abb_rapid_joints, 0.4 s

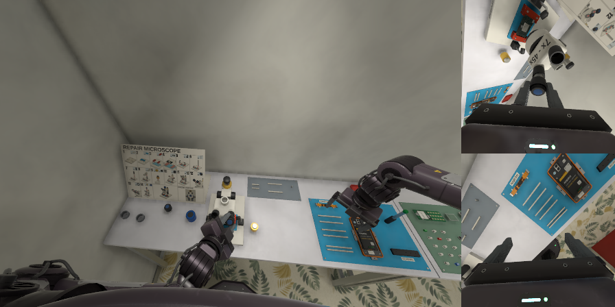R joints 90 72 -115 100 -65 -5 -19, 417 -396 213, 1 -1 -100, -70 -71 1, 110. L joints 10 42 -89 126 60 -42 -33, 352 29 238, 76 -30 -57, 64 50 59, 33. Torso joints 947. Base. Head 5 48. Camera 134 5 837, 67 6 -74, 9 -100 0
T_ROB_R: MoveAbsJ [89.9,72.1,-115.1,100.1,-65.0,-5.3,-18.6], vmax, fine, tool0;
T_ROB_R: g_MoveTo 109.8;
T_ROB_L: MoveAbsJ [10.2,42.1,-89.0,126.4,59.5,-42.0,-33.1], vmax, fine, tool0;
T_ROB_L: g_MoveTo 32.5;
Set_torso [947.4];
Set_base [0.0,0.0,0.0];
Set_head [5.0,47.6];

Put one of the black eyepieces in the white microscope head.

T_ROB_L: MoveAbsJ [11.0,42.3,-87.8,125.5,56.6,-43.4,-30.2], vmax, fine, tool0;
T_ROB_L: g_MoveTo 0.4;
Set_base [0.0,-0.1,0.0];
